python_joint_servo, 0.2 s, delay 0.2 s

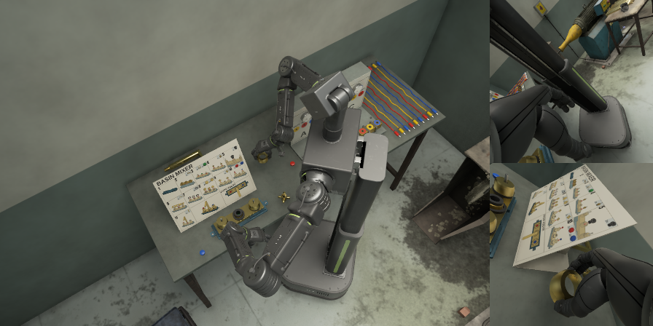R joints 73 50 -125 136 5 -72 101, 345 -139 147, 1 -1 -100, 98 20 0, 45, tips 13 12 105, 20 69 105, 5 69 105, -8 34 48, -18 34 44. L joints 68 72 -108 116 104 -70 -115, 261 280 141, 0 0 -100, 86 51 0, 62, tips 13 -2 105, 20 -77 106, 5 -77 106, -8 -34 55, -18 -33 50. Torso joints 921. Base. Camera 57 791 1692, 20 -49 -85, -96 -26 -8
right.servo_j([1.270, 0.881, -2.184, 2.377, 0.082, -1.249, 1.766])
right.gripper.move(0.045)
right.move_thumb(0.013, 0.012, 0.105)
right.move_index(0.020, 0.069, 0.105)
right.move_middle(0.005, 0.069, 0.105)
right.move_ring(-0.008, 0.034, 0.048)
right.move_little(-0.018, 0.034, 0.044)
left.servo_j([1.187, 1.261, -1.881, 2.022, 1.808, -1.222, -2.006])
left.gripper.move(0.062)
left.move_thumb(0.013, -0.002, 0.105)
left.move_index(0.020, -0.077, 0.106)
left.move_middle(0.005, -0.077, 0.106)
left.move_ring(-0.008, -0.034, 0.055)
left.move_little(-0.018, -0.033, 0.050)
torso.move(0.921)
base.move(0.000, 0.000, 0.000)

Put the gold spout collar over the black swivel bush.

right.servo_j([1.350, 0.644, -2.158, 2.340, 0.212, -1.150, 1.588])
right.gripper.move(0.030)
right.move_thumb(0.014, 0.034, 0.100)
right.move_index(0.019, 0.057, 0.104)
right.move_middle(0.005, 0.057, 0.102)
right.move_ring(-0.008, 0.034, 0.047)
left.servo_j([1.187, 1.262, -1.881, 2.024, 1.808, -1.222, -2.006])
left.move_index(0.020, -0.077, 0.105)
left.move_ring(-0.008, -0.034, 0.054)
